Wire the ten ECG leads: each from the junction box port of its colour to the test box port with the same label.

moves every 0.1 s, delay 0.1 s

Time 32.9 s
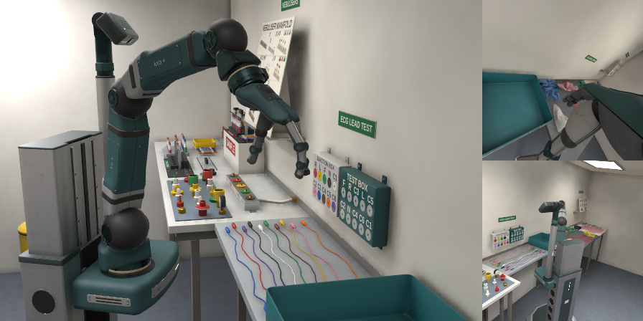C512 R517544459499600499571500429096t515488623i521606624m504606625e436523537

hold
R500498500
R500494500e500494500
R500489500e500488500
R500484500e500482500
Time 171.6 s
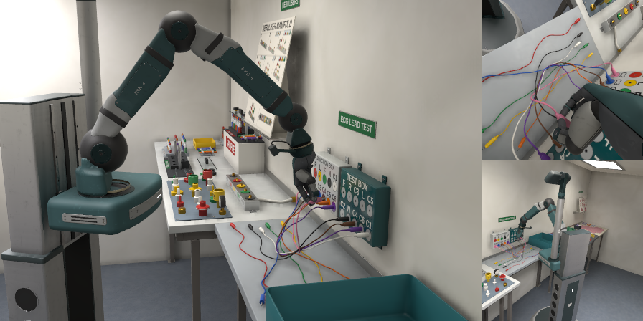C512 R551598566543574448488562578000t517536606i518556609m506545563e467489559

R515528517499494501500t503518489i504482487
R510521511500497500500
R505512505
R501504502t503516491i503484489
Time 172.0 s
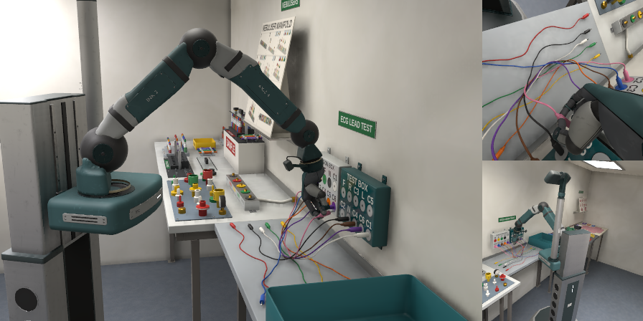C512 R557609573546574450481563576000t517536606i519555609m506545563e474496563

Rt503512494i503487492m500501499
Rt502508496i502491494
hold
R502500498
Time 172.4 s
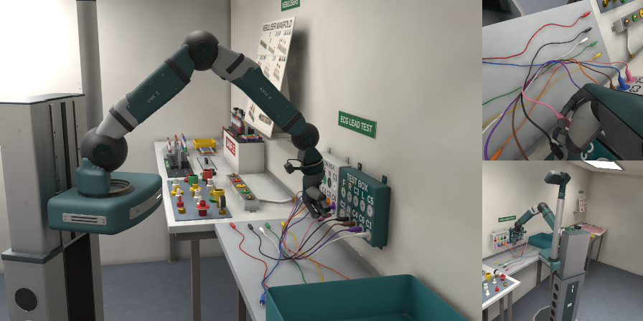C512 R557609573546574450482563576000t518536606i520556609m506546562e474496563

R505500497m500499501
R507500497
R507500497500500499500
R506500498
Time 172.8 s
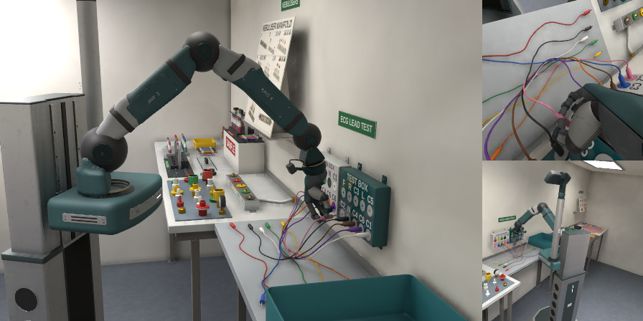C512 R559609572546573450482563576000t518536606i521555609m506545563e476498562

R506500499500500500500
R506500501
R505500502
R504499503501502498500
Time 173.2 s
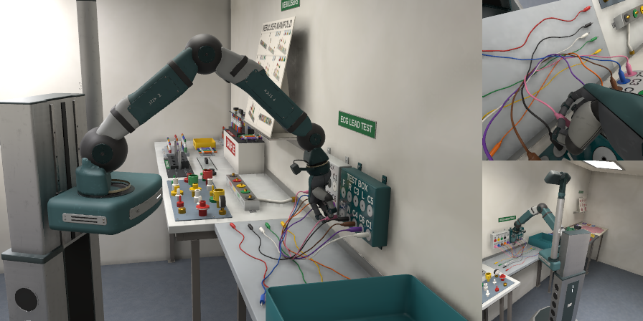C512 R562609572546573450482563576000t518536606i521555609m506545563e477499562

R503499504502505496500
R502499503502504497500
Rt502510495i500489493
Rt502512494i500488492
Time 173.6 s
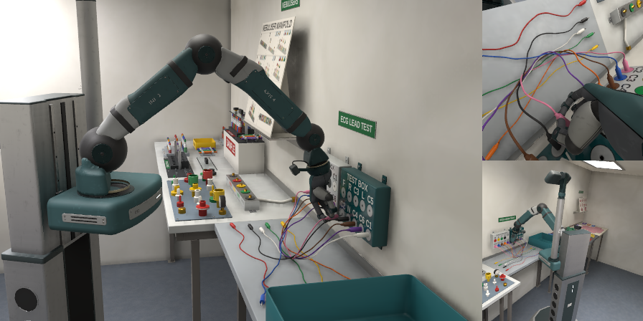C512 R562609573546573450487562578000t518536606i521556609m506545563e477499563

Rt502514493i501486491
R501499500t503515492i504485490
Rt502516491i503484489
Rt503518490i504482488
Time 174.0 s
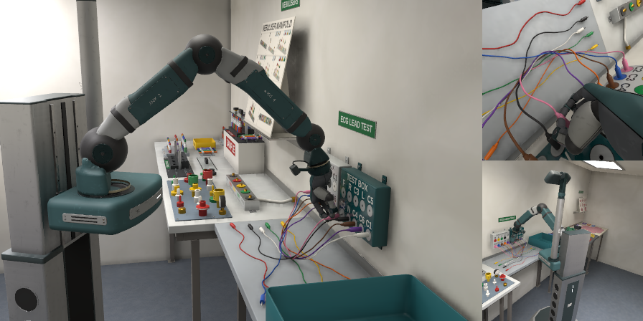C512 R563609573546573450488562578000t518536606i518556609m506545563e477499563

hold
Ri504482487
R501498502501501499500
R502497503501502498500
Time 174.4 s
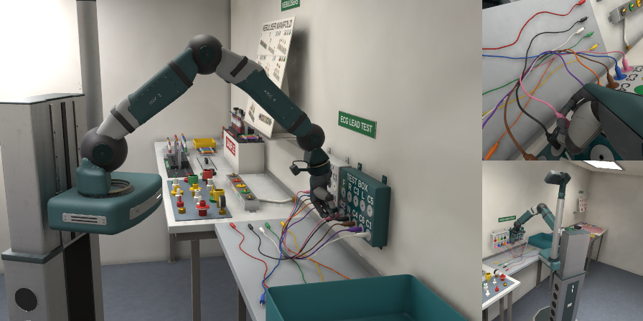C512 R563609573546573450488561578000t518536606i518556609m506545563e477499563

R502496504502503498500
R503495504
R504495504
hold
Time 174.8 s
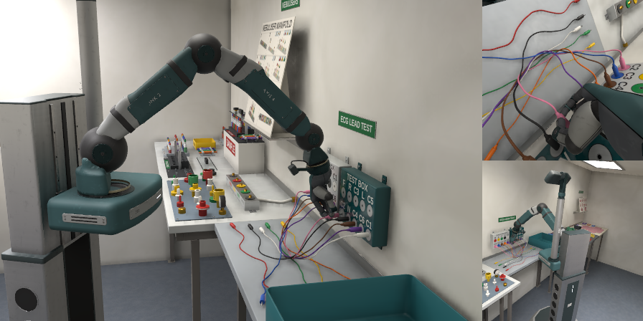C512 R563609574546573449491560579000t518536606i519556609m506545563e476498563

hold
R503497502
hold
R503497502
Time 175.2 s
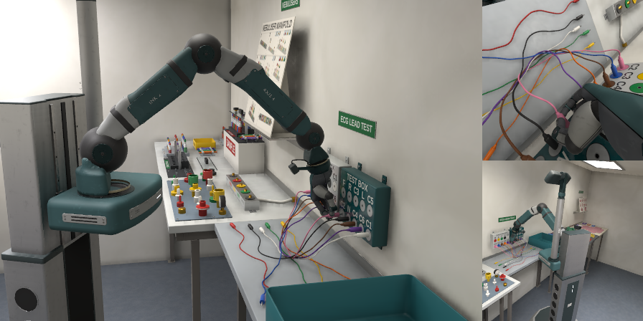C512 R563608574546573449491560579000t518536606i519556609m506545563e476498563

hold
hold
hold
hold
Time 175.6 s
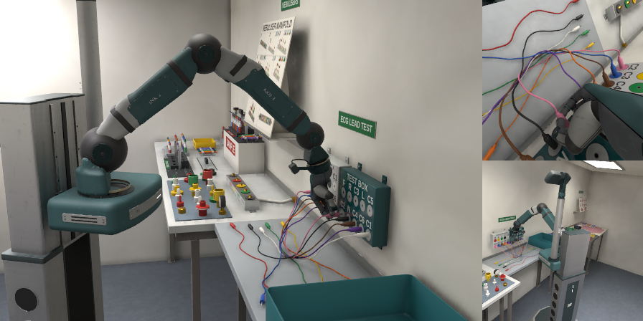C512 R563608574546573449491560579000t518536606i519556609m506545563e476498563

hold
R504497502
R505497502
R506498501
R505497501
R507497502
